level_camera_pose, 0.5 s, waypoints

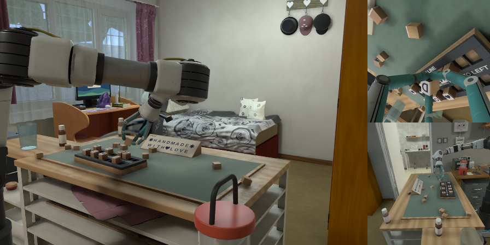R -212 293 1236, -48 80 36, -46 12 -88, 20, tips 0 -6 200, 6 4 200, -31 18 202. Base. Camera 398, 0 17 99, 100 0 0
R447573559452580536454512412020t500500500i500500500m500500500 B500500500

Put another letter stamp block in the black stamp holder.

R418574574461583540528552420005t500501500i498500499m503498500
